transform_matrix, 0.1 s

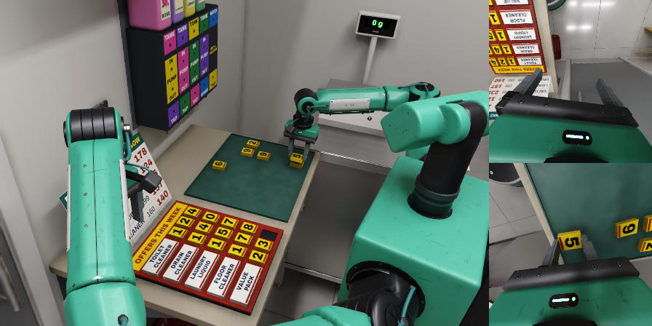R 502 -449 963, 1 -1 -100, 99 13 1, 43. L 520 358 1211, 0 0 -100, 0 100 0, 110. Camera 66 701 1730, 41 -72 -56, -85 -52 5
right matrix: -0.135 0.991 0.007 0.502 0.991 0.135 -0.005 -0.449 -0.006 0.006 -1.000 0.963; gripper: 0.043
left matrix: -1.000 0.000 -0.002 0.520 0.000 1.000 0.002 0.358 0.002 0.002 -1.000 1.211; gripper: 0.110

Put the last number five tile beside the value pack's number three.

right matrix: -0.143 0.990 0.005 0.488 0.990 0.143 -0.004 -0.395 -0.005 0.005 -1.000 0.965; gripper: 0.033
left matrix: -1.000 0.000 -0.002 0.520 0.000 1.000 0.000 0.358 0.002 0.000 -1.000 1.211
